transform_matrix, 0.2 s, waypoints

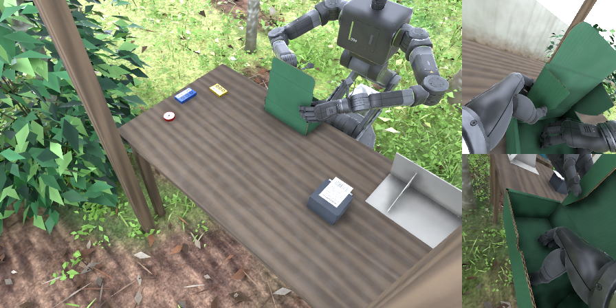R 576 -15 817, -9 11 -99, 64 77 3, 82, tips 15 -3 124, 21 93 126, 4 95 125, -12 96 122, -28 97 106. L 666 80 946, 4 -90 -43, -100 -1 -7, 23, tips 15 -29 124, 21 -68 125, 4 -67 124, -12 -66 122, -28 -67 110. Base. Camera 1620 612 1898, -44 -46 -77, -72 70 -1
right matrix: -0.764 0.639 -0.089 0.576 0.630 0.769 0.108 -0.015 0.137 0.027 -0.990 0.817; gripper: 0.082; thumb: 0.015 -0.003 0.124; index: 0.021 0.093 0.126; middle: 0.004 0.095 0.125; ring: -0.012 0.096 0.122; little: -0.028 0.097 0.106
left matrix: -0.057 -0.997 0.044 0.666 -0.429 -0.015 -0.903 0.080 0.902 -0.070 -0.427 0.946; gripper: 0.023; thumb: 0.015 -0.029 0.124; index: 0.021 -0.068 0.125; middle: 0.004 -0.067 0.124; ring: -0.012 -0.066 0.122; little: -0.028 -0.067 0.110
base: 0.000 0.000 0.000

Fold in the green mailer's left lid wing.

right matrix: -0.763 0.640 -0.091 0.576 0.630 0.768 0.115 -0.016 0.143 0.030 -0.989 0.806; gripper: 0.068; thumb: 0.015 0.001 0.125; index: 0.021 0.094 0.126; middle: 0.004 0.094 0.125; little: -0.027 0.097 0.106
left matrix: -0.057 -0.998 0.042 0.665 -0.429 -0.014 -0.903 0.088 0.901 -0.069 -0.427 0.946; gripper: 0.036; thumb: 0.015 -0.018 0.124; index: 0.021 -0.073 0.126; middle: 0.004 -0.072 0.125; ring: -0.012 -0.073 0.121; little: -0.027 -0.074 0.109
